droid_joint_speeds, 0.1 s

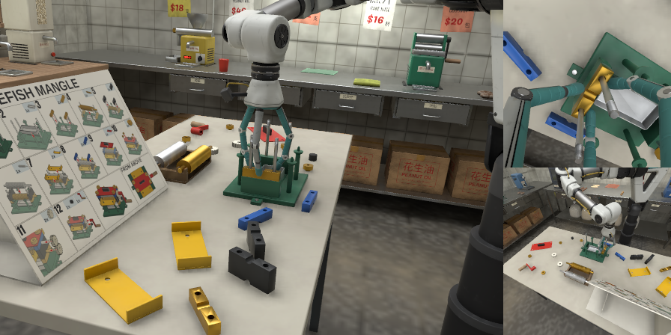R joints 91 79 -110 116 -99 73 -23, 362 -350 75, -3 -1 -100, -49 -87 2, 40, tips 0 -11 200, 26 21 200, -27 21 201. Torso joints 455. Base. Camera 628 553 413, -25 -91 -34, -97 24 6

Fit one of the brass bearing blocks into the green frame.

[0.23, 0.07, 0.26, 0.12, 0.24, 0.43, 0.00, 0.59, 0.000, -0.074, -0.005, 0.062, 0.019, -0.010, -0.052, 0.017, -0.006, 0.000, 0.000, 0.000, 0.00]
